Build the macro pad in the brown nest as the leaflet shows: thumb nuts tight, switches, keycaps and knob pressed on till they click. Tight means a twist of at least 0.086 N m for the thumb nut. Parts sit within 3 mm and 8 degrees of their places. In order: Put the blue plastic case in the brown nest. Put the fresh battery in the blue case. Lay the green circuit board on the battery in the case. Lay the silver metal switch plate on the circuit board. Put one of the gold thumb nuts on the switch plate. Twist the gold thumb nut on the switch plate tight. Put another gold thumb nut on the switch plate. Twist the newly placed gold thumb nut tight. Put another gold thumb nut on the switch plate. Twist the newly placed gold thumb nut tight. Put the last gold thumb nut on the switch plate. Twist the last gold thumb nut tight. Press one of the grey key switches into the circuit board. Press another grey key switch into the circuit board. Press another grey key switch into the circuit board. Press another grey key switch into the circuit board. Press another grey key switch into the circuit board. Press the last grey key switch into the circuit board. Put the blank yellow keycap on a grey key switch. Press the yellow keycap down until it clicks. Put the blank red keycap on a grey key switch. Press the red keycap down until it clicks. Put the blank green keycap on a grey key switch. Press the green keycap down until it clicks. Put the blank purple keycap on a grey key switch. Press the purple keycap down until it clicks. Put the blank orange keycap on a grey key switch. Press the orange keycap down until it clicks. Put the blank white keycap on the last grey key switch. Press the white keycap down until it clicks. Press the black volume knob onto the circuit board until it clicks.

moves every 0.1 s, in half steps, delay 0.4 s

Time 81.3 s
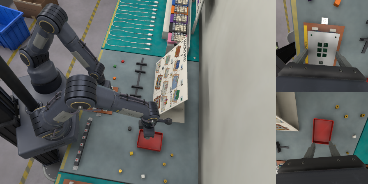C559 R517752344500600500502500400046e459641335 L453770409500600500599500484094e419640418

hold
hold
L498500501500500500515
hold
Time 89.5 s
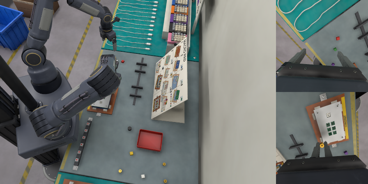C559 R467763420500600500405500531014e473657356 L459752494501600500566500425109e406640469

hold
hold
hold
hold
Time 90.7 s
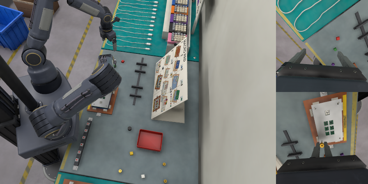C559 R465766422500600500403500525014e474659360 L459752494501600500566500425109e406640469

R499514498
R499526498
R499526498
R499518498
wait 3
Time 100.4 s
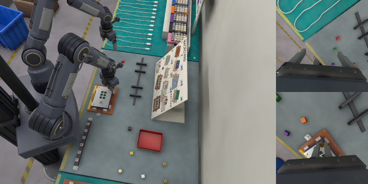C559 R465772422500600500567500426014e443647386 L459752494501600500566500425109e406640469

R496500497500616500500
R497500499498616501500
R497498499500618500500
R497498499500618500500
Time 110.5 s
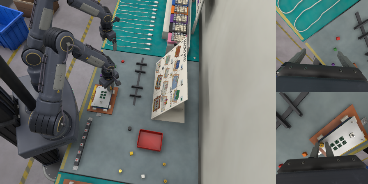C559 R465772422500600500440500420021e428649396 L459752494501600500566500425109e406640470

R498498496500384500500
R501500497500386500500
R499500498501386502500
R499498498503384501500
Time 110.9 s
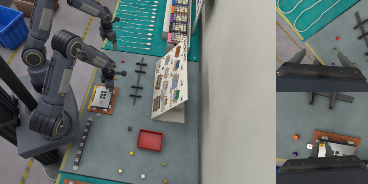C559 R465772422500600500523500403021e438647390 L459752494501600500566500425109e406640470

R499498498502384499500
R499500498500386500500
R499500498500382500500e536512477
R499498498500384500500
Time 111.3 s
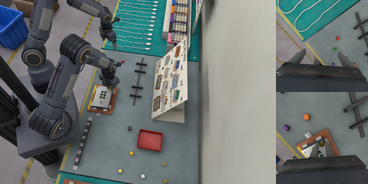C559 R465772422499600499589500454021e447648383 L459752494501600500566500425109e406640470

R498498496500384500500
R499500498502384499500
R498500496502382499500
R497498499500384500500
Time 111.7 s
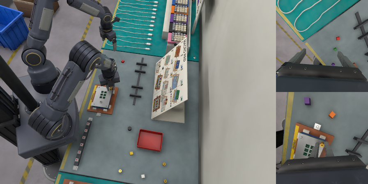C559 R465772422499600500592501539021e455650378 L459752494501600500566500425109e406640470

R499498498500386500500
R499500498500386500500
R499500498500386500500
R499498498500386500500
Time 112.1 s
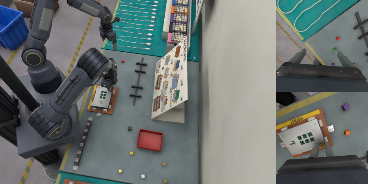C559 R465772422500600500528500596021e463653372 L459752494501600500566500425109e406640470

R499500498501384502500
R499500498501392502479
R499498498502434499500
R497498499502476499500
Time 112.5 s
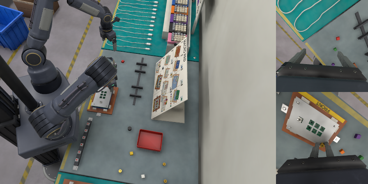C559 R465772422500600500445500584021e470658367 L459752494501600500566500425109e406640470

hold
hold
hold
hold
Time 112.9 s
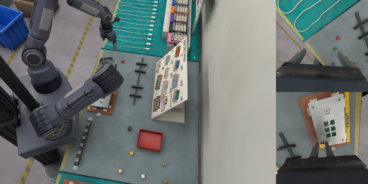C559 R465772422500600500403500526021e475663363 L459752494501600500566500425109e406640470

hold
hold
hold
R498500496500548500500
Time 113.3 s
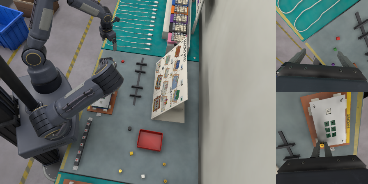C559 R465772422500600500403500525014e475663363 L459752494501600500566500425109e406640470

R498500496500596500500
R499500498500614500500
R499500498498612501500
R499500498498612501500
R499500498500612500500
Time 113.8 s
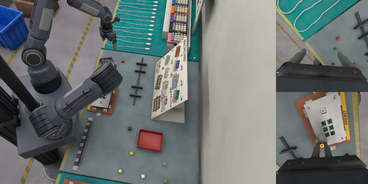C559 R465772422500600500412500548014e475662363 L459752494501600500566500425109e406640470

R499500498499612498500
R499500498499612498500
R499500498500614500500e463480528
R498500496500616500500
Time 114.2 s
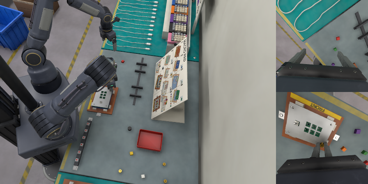C559 R465772422499600500468500595014e469657368 L459752494501600500566500425109e406640470

R498500496498614501500
R498500496498612501500
R498500496500612500500
R498500496500614500500
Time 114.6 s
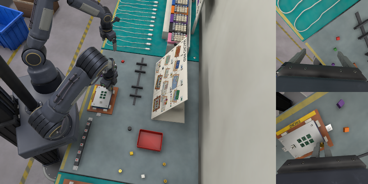C559 R465772422500600500560500580013e461652373 L459752494501600500566500425109e406640470

R498500496498614501500
R498500496498614501500
R499500498500614500500
R499500498500614500500
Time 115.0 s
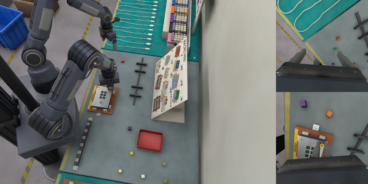C559 R465772422500600501600500508013e453649379 L459752494501600500566500425109e406640469

R499500498500612500500
R499500498498614501500
R499500498498612501500
R499500498499612498500
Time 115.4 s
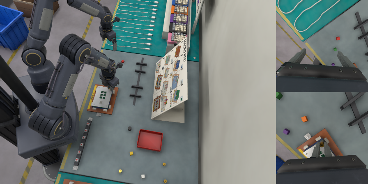C559 R465772422499600500571501429013e445647384 L459752494501600500566500425109e406640469

R499500498499612498500
R499500498499608498500
R499500498500588500500
R499500498500566500500e471510522
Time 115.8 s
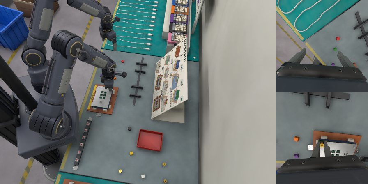C559 R465772422499600500492500400013e437647390 L459752494501600500566500425109e406640469

R499500498500558500500
R499500498500554500500
R499500498500556500500
R498500496499556498500
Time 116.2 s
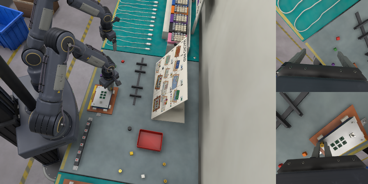C559 R465772422499600500428500431013e428649396 L459752494501600500566500425109e406641470

R498500496499556498500
R498500496500554500500
R498500496500554500500
R498500496500554500500
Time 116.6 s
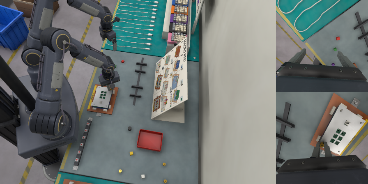C559 R465772422499600500406500467013e423651399 L459752494501600500566500425109e406640470

R499500498500540500500
R499500498500526500500
R499500498500520500500
R499500498500518500500
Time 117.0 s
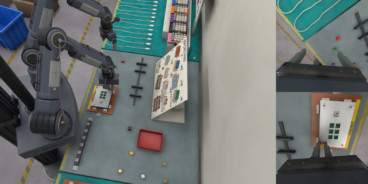C559 R465772422500600500400500507013e418653403 L459752494501600500566500425109e406640470

R499500498500518500500
R499498498500494500500
hold
hold
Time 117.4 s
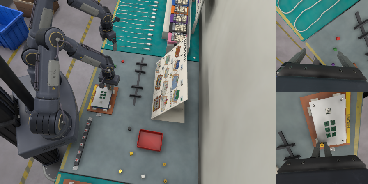C559 R465772422500600500404500527013e416655404 L459752494501600500566500425109e406640470

hold
hold
R499498498500514500500
R499498498500524500500
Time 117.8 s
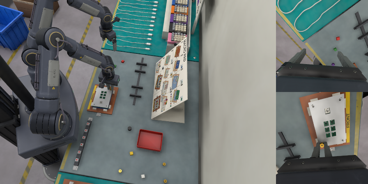C559 R465772422500600500404500526013e416655404 L459752494501600500566500425109e406640470

R499498498502518499500
hold
hold
R498500496500502500510
R498500496500502500508
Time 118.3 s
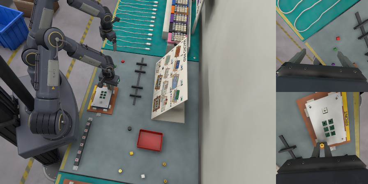C559 R465772422500600500407500536013e415655405 L459752494501600500566500425109e406640469

hold
hold
R499498498
hold
hold
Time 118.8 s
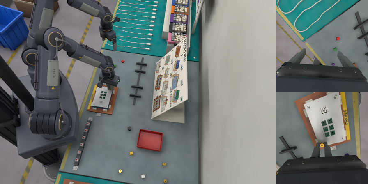C559 R465772422500600500407500538015e415655405 L459752494501600500566500425109e406640469

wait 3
R503464492500498500500
R510434484500494500509
R527444457500482500500
R548472426500470500500
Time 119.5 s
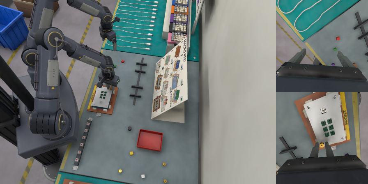C559 R465772422500600500408500538021e415655405 L459752494501600500566500425109e406640470

R560490411500464500500
R561498408500464500500
R559500409500464500500
R559498409500464500500
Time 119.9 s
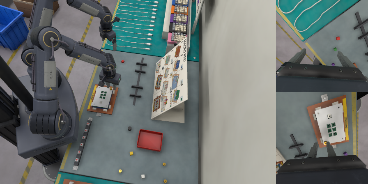C559 R469762416500600500404500529030e414649399 L459752494501600500566499425109e406640469

R559498409500464500500
R560498411500464500500
R560498411499464498500
R558500412499464498500
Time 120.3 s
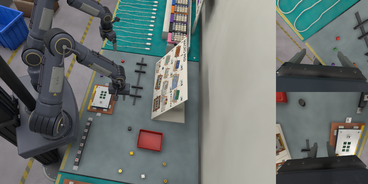C559 R483762396500600501400500502030e430644389 L459752494501600500566500425109e406640470

R561500408500462500500
R559498409500464500500
R561498408499464498500
R562498410499462498500e548518449
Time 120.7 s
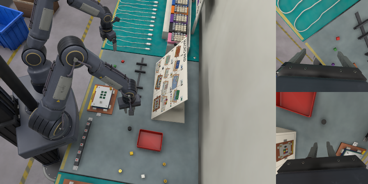C559 R496762377500600501403500475030e445642376 L459752494501600500566500425109e406640470

R562498410500462500500
R559500409500464500500
R559500409500464500500
R560498411499464498500
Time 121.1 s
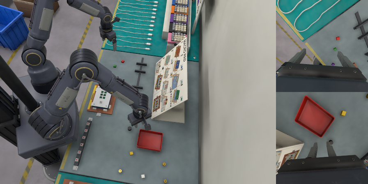C559 R509762357500600500414500449030e457643362 L459752494501600500566500425109e406640470

R559498414499464498500
R557500414500464500500
R555504415500464500500
R555510418499466498500
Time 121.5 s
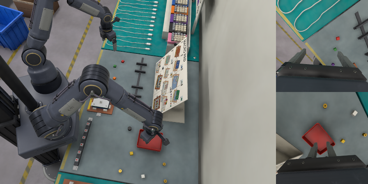C559 R523762337499600500432500427030e466648350 L459752494501600500566500425109e406640470

R539530440499476498500
R521546467500486500500
R508542489
R501528497
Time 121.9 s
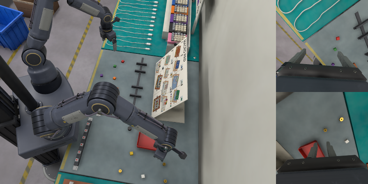C559 R536762319499600500454500411030e474656338 L459752494501600500566500425109e406640470

R498512501
hold
hold
hold
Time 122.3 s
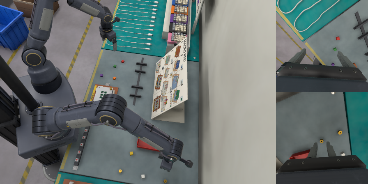C559 R540771312499600500462500407030e480665332 L459752494501600500566500425109e406640470

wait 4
R496498502
hold
hold
hold
R496516502
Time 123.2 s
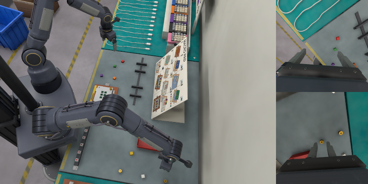C559 R540772312499600500462500407030e481666332 L459752494501600500566500425109e406640470

R495532503
R494532501
R497522499
R497514499
R498508501
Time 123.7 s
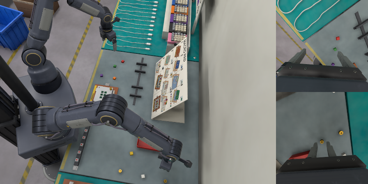C559 R540773313499600500462500407030e481667332 L459752494501600500566500425109e406640470

R498502501
hold
R497498499499500498470
hold
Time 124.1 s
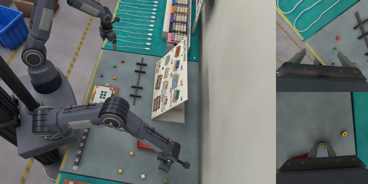C559 R540779313499600500462500407030e483670332 L459752494501600500566500425109e406640470

hold
hold
hold
R498498501
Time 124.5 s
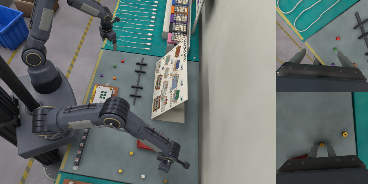C559 R540780313500600500462500407030e483670332 L459752494501600500566500425109e406640470

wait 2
R498464501
R498428501502498499500
R488416508502488499500
R480424522500472500500
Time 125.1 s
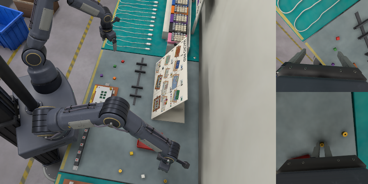C559 R540780313500600500462500407014e483670332 L459752494501600500566500425109e406640470

R461450547498442501500
R441482569499412503500e464454514
R431496580501398502500
R433498579500398500500
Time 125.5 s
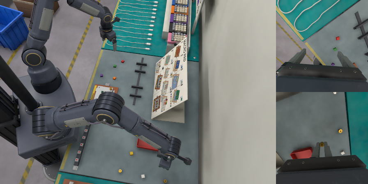C559 R538766314501600500469501405014e478662332 L459752494501600500566500425109e406640469

R433498579500398500500
R433498579500398500500
R433498579501400502500
R433498579501398502500
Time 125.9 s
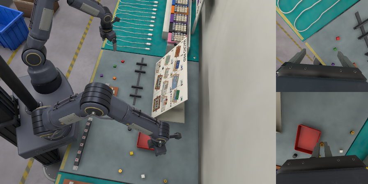C559 R526762329500600500533500406014e470651334 L459752494500600500566500425109e406640470

R431498580500396500500
R432498578500398500500
R431498580500396500500
R433500579501398502500
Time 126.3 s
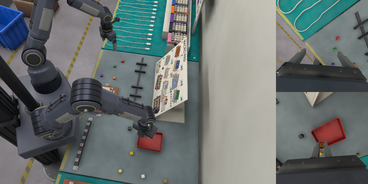C559 R512762347500600500590500456014e463644334 L459752494500600500566500425109e406640470

R433500579501398502500
R433498579500398500500
R432498578500400500500
R431500580501396502500e504504534
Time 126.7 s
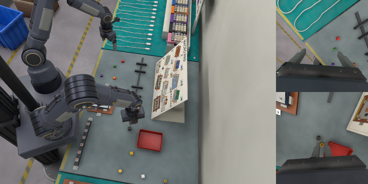C559 R497761364500600499594500533014e459641335 L459752494501600500566500425109e406640470

R434500577501398502500e508506537
R433498579502400499500
R433498579502400499500
R430500579501396502500
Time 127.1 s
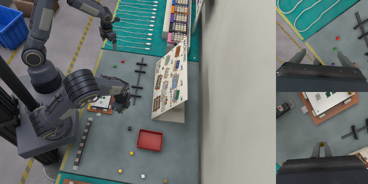C559 R483762382500600499543501590014e459641339 L459752494501600500566500425109e406640469

R432500578501396502500
R433498579500398500500
R435498579500400500500
R436500576501402502500
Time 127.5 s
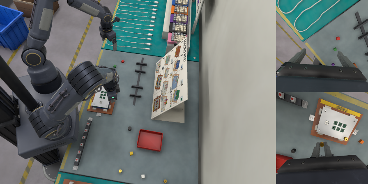C559 R468762399501600499468501595014e460642348 L459752494501600500566500425109e406640470

R446508561503420501500
R460516545503440501500
R476518524500466500500
R490516507500488500500
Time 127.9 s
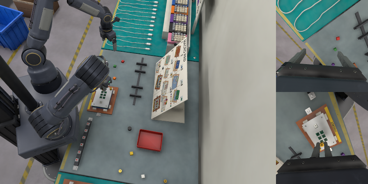C559 R454761417500600499410501545014e464648360 L459752494501600500566500425109e406640470

R497510499
R501502497502500499500
hold
R499498498500500500500
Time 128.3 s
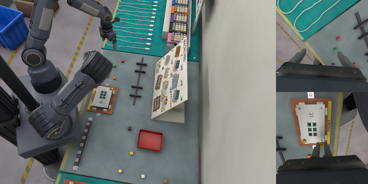C559 R446765425500600499400500508014e466654369 L459752494501600500566500425109e406640470

hold
hold
hold
hold
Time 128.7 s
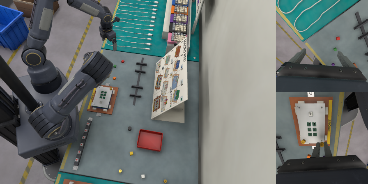C559 R447766425500600500400500508014e466655370 L459752494501600500566500425109e406640470

R500498496
R500500496
hold
hold
R499498498
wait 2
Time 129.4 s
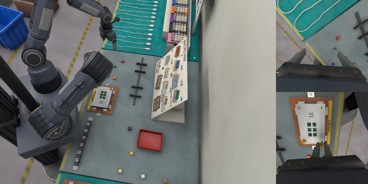C559 R447766425500600500400500508014e466655370 L459752494501600500566500425109e406640470

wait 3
R499514498
R500528500
R498526501
R498516501
R499508498
hold
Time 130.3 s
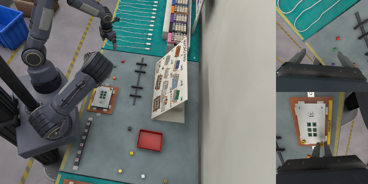C559 R447767425500600500400500508014e466656371 L459752494501600500566500425109e406640470

hold
R499500498500550500500
R499500498500600500500
R499500498500616500500e460472518
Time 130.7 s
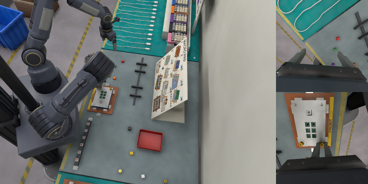C559 R447771425500600500400500508014e467658373 L459752494501600500566500425109e406640470

R498500496502618499500
R496500497502618499500
R497500499500620500500
R497500499500618500500
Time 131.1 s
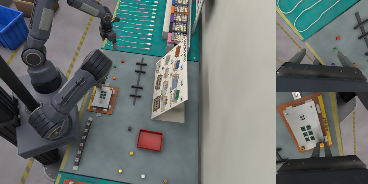C559 R447771425500600500410500543014e464656375 L459752494501600500566500425109e406640470

R497500499500618500500
R496500500500618500500
R496500500500620500500
R496500500500618500500
